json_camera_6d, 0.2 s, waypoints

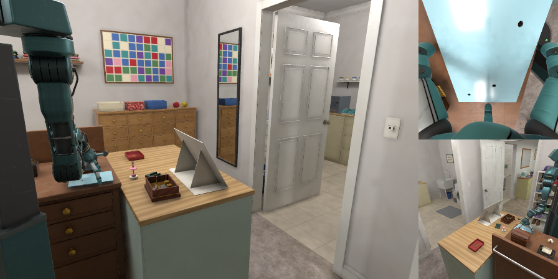R -599 196 1214, 0 97 23, -9 23 -97, 148, tips 0 -101 142, 87 50 142, -87 50 142. Base. Camera 545, 1 -97 -23
{"arm": {"position": [-0.599, 0.196, 1.214], "rotation": [0.996, 0.024, -0.084, -0.088, 0.226, -0.970], "gripper": 0.148, "thumb": [0.000, -0.101, 0.142], "index": [0.087, 0.050, 0.142], "middle": [-0.087, 0.050, 0.142]}, "base": [0.000, 0.000, 0.000]}

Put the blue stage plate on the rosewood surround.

{"arm": {"position": [-0.599, 0.198, 1.215], "rotation": [0.996, 0.025, -0.084, -0.088, 0.228, -0.970], "gripper": 0.148, "thumb": [0.000, -0.100, 0.142], "index": [0.087, 0.050, 0.142], "middle": [-0.087, 0.050, 0.142]}, "base": [0.000, 0.000, 0.000]}
